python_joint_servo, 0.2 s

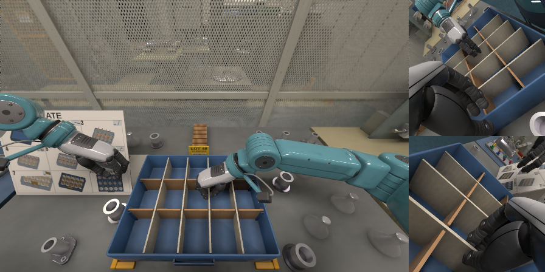R joints 76 38 -81 123 78 -55 -6, 361 -13 929, 0 7 -100, 4 100 7, 0, tips 14 38 124, 24 52 126, 6 53 125. L joints 78 77 -63 120 116 -72 -45, 378 261 1016, 0 0 -100, -8 100 0, 16, tips 15 -31 125, 24 -62 125, 6 -62 125. Torso joints 288. Base. Head 0 41. Camera 159 0 1351, 75 0 -66, 0 -100 0
right.servo_j([1.334, 0.663, -1.407, 2.145, 1.356, -0.951, -0.110])
right.gripper.move(0.000)
right.move_thumb(0.014, 0.038, 0.124)
right.move_index(0.024, 0.052, 0.126)
right.move_middle(0.006, 0.053, 0.125)
left.servo_j([1.366, 1.341, -1.095, 2.095, 2.021, -1.264, -0.794])
left.gripper.move(0.016)
left.move_thumb(0.015, -0.031, 0.125)
left.move_index(0.024, -0.062, 0.125)
left.move_middle(0.006, -0.062, 0.125)
torso.move(0.288)
base.move(0.000, 0.000, 0.000)
head.move(0.001, 0.722)

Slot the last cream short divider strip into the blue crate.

right.servo_j([1.332, 0.663, -1.409, 2.143, 1.354, -0.951, -0.112])
right.gripper.move(0.001)
right.move_thumb(0.015, 0.038, 0.124)
right.move_index(0.024, 0.053, 0.126)
right.move_middle(0.006, 0.054, 0.125)
